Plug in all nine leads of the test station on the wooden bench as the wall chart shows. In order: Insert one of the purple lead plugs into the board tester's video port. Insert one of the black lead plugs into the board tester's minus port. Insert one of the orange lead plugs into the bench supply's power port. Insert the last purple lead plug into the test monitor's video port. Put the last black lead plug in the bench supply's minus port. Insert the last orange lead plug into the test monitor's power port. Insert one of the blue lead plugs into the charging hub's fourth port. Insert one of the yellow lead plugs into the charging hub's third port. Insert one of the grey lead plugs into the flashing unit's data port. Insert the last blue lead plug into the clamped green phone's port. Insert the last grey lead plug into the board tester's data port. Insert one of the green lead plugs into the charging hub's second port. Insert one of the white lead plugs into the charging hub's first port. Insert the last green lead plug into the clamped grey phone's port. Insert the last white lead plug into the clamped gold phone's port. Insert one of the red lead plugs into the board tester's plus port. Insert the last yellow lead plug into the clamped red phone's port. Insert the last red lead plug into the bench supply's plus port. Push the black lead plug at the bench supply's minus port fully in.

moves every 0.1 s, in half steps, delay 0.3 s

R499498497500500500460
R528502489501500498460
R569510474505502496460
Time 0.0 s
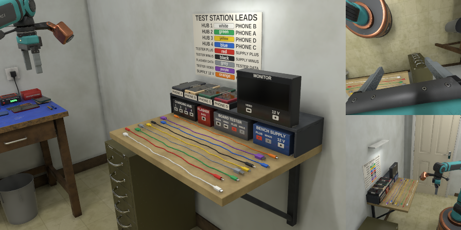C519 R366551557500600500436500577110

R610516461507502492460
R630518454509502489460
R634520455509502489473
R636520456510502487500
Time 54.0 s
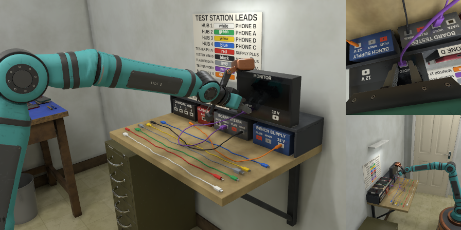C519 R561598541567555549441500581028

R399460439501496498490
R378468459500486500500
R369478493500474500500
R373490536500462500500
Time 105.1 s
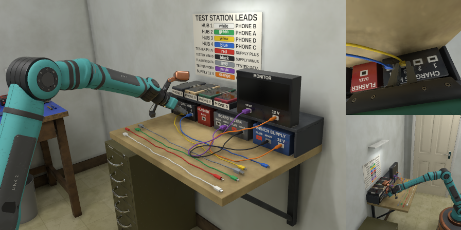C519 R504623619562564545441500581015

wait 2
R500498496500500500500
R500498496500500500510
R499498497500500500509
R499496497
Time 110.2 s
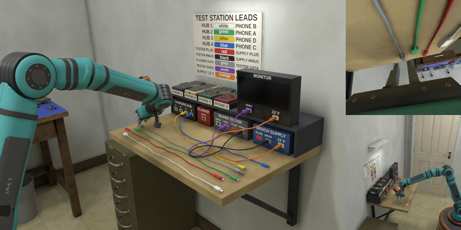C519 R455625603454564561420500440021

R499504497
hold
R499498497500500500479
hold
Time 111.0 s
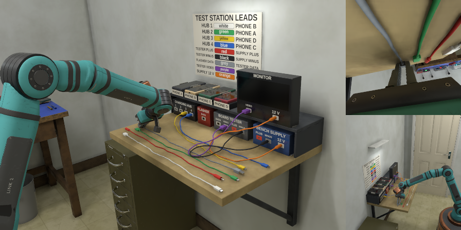C519 R454630603454564561420500440013

R502454497500514500500
R504440493500526500500
R505436491501536498500
R508440491501542498500
R507442492501542498500
R504458493500530500500
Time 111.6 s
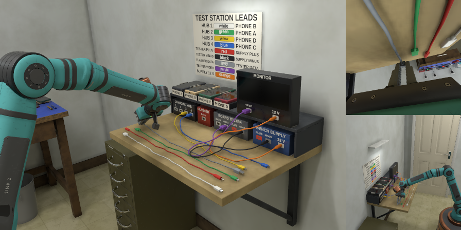C519 R455624603458564564416499445013

hold
R502492497500506500500
hold
hold
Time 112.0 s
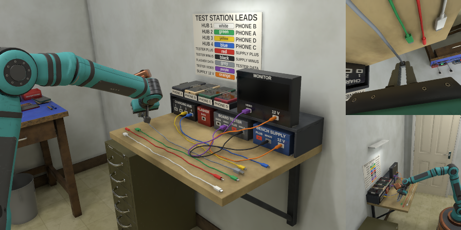C519 R456616602472564571407500463013

hold
R517482494501514498500
R536468491500530500500
R552454487500542500500
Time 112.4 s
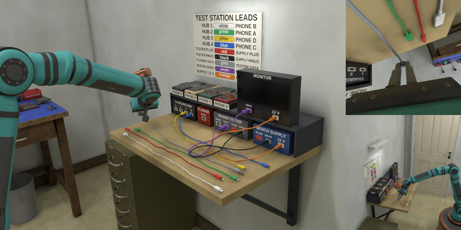C519 R456615602475564572405500468013

R557450487500548500500
R558452488501548498500
R558454488501548498500
R559456487501548498500
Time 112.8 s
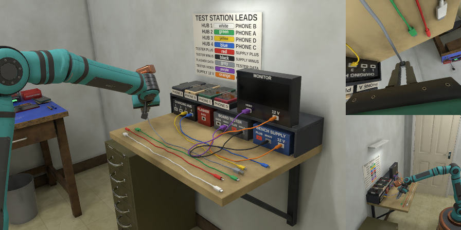C519 R462610601487564575401499483013

R558462486501548498500
R556466485499548497500
R554470484499548497500
R554476484499548497500
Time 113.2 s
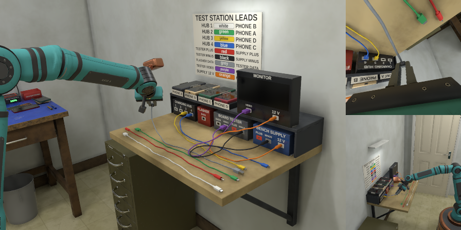C519 R472603599507564576401499510013

R552482483501548498500
R551488481500548500500
R551494481500548500500
R552500480500548500500
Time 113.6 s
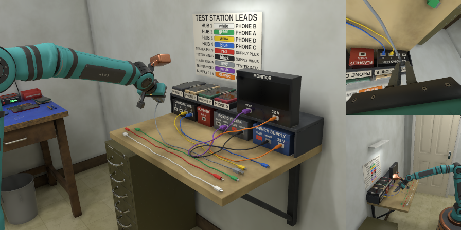C519 R481599596528565571407500536013

R555506479499548497500
R564514475499548497500
R572526473499548497500
R583544471501540498500
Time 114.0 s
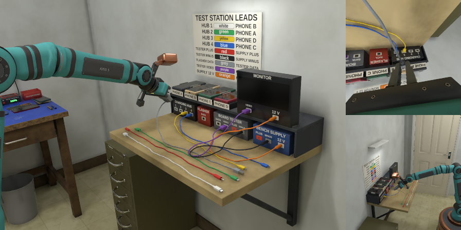C519 R489599593545565561420499560013

R588558469501528498500
R588568469
R582568472
R556550480498502499500
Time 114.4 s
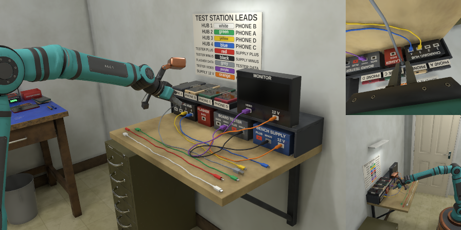C519 R501604589559564548437499578013

R531526488
hold
hold
hold
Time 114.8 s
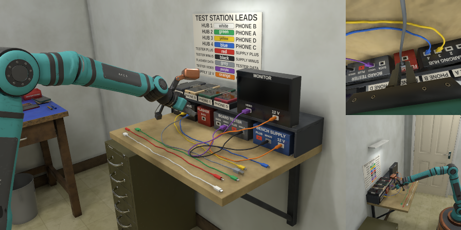C519 R514615585561564546440500580013

R507518509
R512536519503500499500
R519548527
R521542527
R520524521501500498500
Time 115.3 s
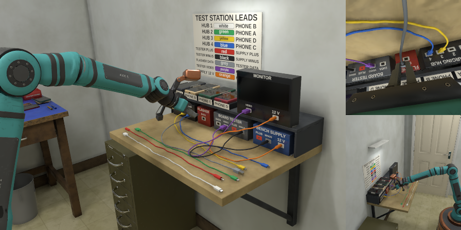C519 R514615585562564545441500580013

R517510515
R513500510
R510496506
R509496505
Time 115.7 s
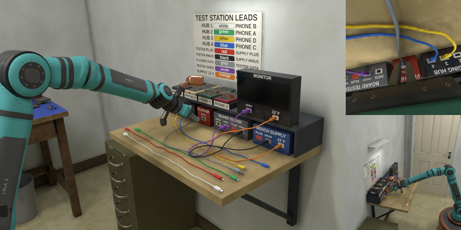C519 R517622589562564546441500581013

R509498505
R510498506
R510496506
R510496506
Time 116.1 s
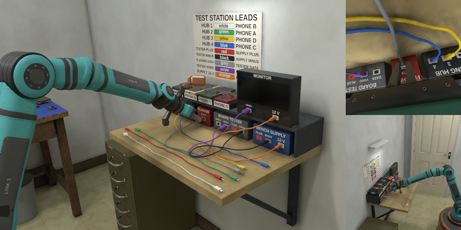C519 R520623591562563546441500581013

R510498506
R512498507
R514498508
R514498508
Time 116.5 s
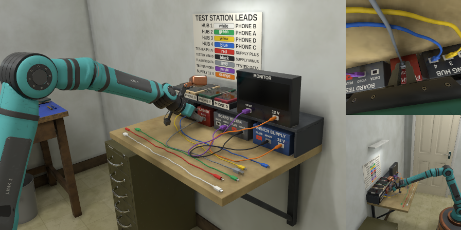C519 R521623593562564546441500580013

R515498509
hold
hold
hold
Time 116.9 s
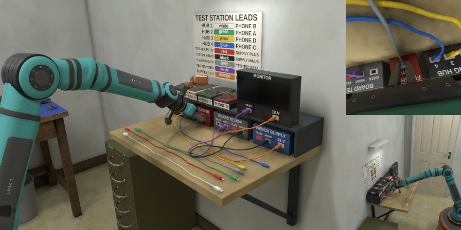C519 R522623593562564546441500581013

R501498498
R498498496
R496498495
hold
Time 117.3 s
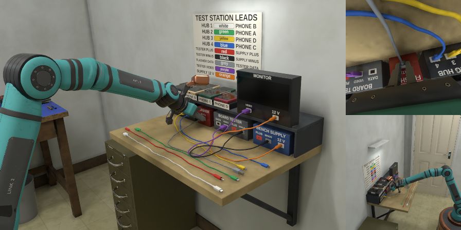C519 R523623594562564546441500580013

hold
hold
R499498497500502500510
R499498497500502500509
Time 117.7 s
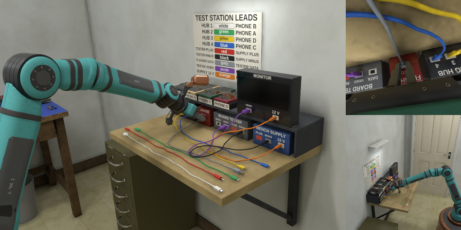C519 R523623594562563546440500580013

hold
R499496497500500500500
R496494495
R483480485
R465462472
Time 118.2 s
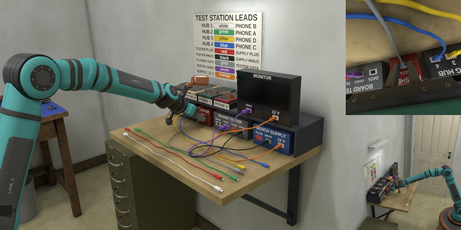C519 R523623594563563546441500581023

R441440455
R426428441
R420418431500502500500
R425416420499504502508
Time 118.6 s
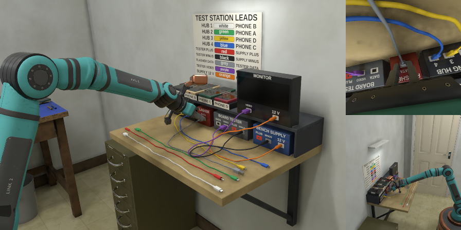C519 R521621592563563546441500581022

R439418407499508502500
R457420397499512502500
R478428384499518502500
R497436377499522502500
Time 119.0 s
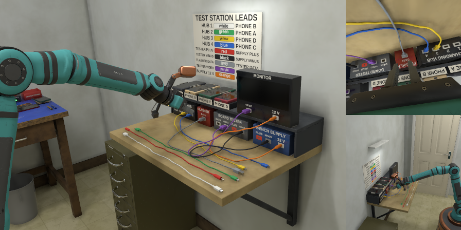C519 R509609582563563545442500581030

R521448372499528502500
R540460370499532502500
R560474373499534502500
R574486377497536501500
